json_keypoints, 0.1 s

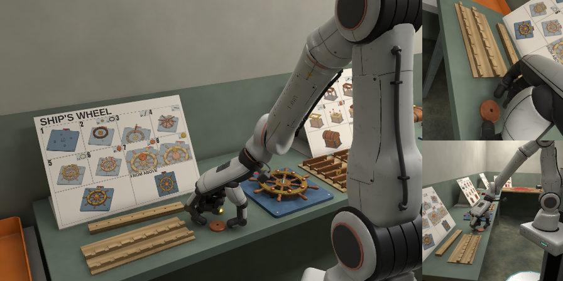R 433 -200 4, 0 0 -100, 97 25 0, 30, tips 23 31 157, 23 103 158, 9 62 106, -14 57 94, -30 56 84. Base. Camera 81 583 603, 39 -84 -38, -91 -42 -1
{"arm": {"points": [432.3, -199.6, 124.3, 408.2, -206.4, 4.2, 456.9, -193.9, 4.3], "thumb": [22.7, 30.7, 156.9], "index": [22.8, 102.6, 158.3], "middle": [8.6, 61.8, 105.5], "ring": [-14.0, 57.5, 93.8], "little": [-30.0, 55.7, 84.4]}, "base": [0.0, 0.0, 0.000]}

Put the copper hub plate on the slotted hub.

{"arm": {"points": [431.6, -199.9, 121.0, 407.9, -206.7, 1.0, 456.0, -194.4, 1.1], "thumb": [22.6, 30.7, 156.9], "index": [22.4, 102.7, 158.3], "middle": [8.8, 61.8, 105.3], "little": [-29.6, 55.8, 84.6]}}
